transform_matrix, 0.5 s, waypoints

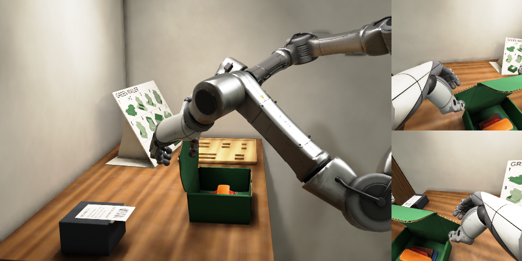R 696 -144 192, -5 64 -76, 100 0 -6, 40, tips 14 23 134, 25 79 135, 6 79 135, -11 80 131. L 697 167 195, -5 -64 -76, -100 1 6, 40, tips 14 -23 134, 25 -79 135, 6 -79 135, -11 -80 131. Base. Camera 538 1118 463, 12 -97 -22, -99 -13 -1
right matrix: 0.037 0.998 -0.050 0.696 0.766 0.003 0.642 -0.144 0.641 -0.062 -0.765 0.192; gripper: 0.040; thumb: 0.014 0.023 0.134; index: 0.025 0.079 0.135; middle: 0.006 0.079 0.135; ring: -0.011 0.080 0.131
left matrix: 0.034 -0.998 -0.051 0.697 -0.765 0.007 -0.644 0.167 0.643 0.061 -0.763 0.195; gripper: 0.040; thumb: 0.014 -0.023 0.134; index: 0.025 -0.079 0.135; middle: 0.006 -0.079 0.135; ring: -0.011 -0.080 0.131
base: 0.000 0.000 0.000

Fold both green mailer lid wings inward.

right matrix: 0.034 0.998 -0.048 0.695 0.764 0.005 0.645 -0.133 0.645 -0.058 -0.762 0.178; index: 0.025 0.078 0.135
left matrix: 0.034 -0.998 -0.051 0.696 -0.764 0.007 -0.645 0.152 0.645 0.061 -0.762 0.177; index: 0.025 -0.078 0.135; ring: -0.011 -0.079 0.131
